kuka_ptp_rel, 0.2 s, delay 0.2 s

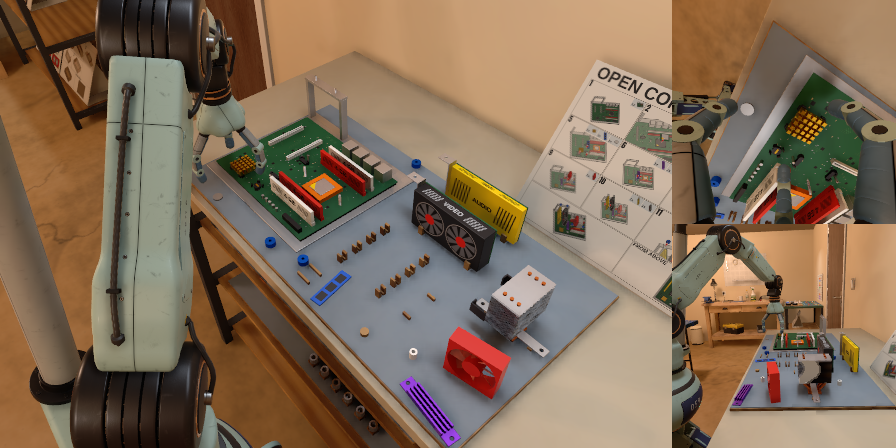R joints -55 32 86 -10 56 59, 309 452 63, 1 1 -100, 100 2 1, 111, tips 0 -65 147, 54 31 147, -54 31 147. Torso joints 208. Base. Camera -29 -344 726, 42 56 -71, 78 -63 -4

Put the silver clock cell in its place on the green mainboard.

PTP_REL {A1 -1.03, A2 -0.79, A3 3.74, A4 -0.47, A5 -2.55, A6 2.08}
GRIP(80.8)
SET_thumb({thumb_x 0.0, thumb_y 4.7, thumb_z 0.0})
SET_index({index_x -7.0, index_y -3.6, index_z -1.5})
SET_middle({middle_x 5.9, middle_y -3.5, middle_z -1.0})
